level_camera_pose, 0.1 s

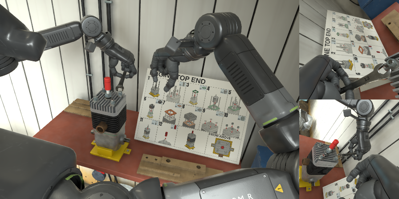R 47 281 555, -11 98 14, -61 -18 78, 20, tips 16 22 124, 15 71 125, 6 43 74, -10 40 66, -22 39 59. L -78 379 772, 2 99 15, -100 2 4, 2, tips 16 -34 106, 18 -56 108, 6 -45 63, -10 -43 56, -22 -42 51. Base. Camera 633, 3 52 85, 100 -5 0
R512570389489598514439482578020t500500500i500500500m500500500r500500500l500500500 L481595443502599515400502504002t500500500i500500500m500500500r500500500l500500500 B500500500

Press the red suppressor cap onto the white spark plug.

Rl501500499 L480595443502599515400502503000t501492496i502510494
